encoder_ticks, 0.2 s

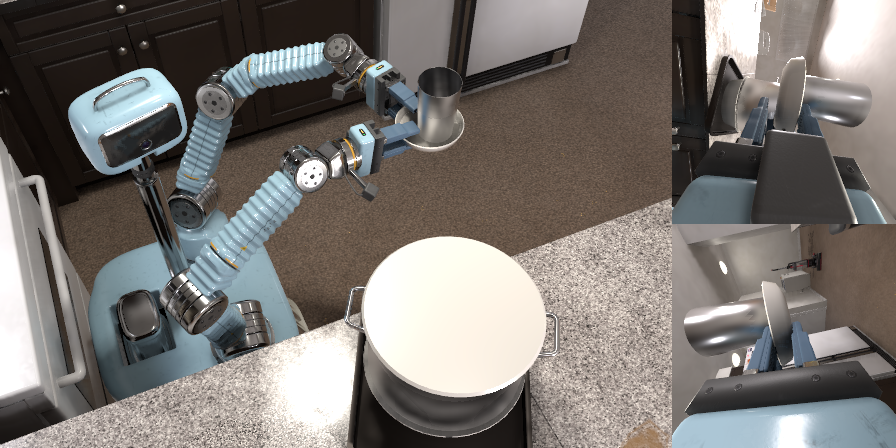R joints 5 -19 30 89 -35 34 -68, 464 -193 1158, 99 9 -11, -11 -1 -99, 25. L joints -37 22 1 59 50 45 30, 496 -147 1155, 27 -96 -1, 0 -1 100, 44. Torso joints 253. Camera -6 -1071 2223, 20 56 -81, 93 -37 -3
2107,1836,2387,3056,1651,2438,1276,25,1627,2300,2057,2716,2619,2563,2394,44,253

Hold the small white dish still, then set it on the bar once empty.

2107,1834,2386,3059,1650,2432,1278,23,1627,2301,2057,2715,2620,2561,2393,44,253
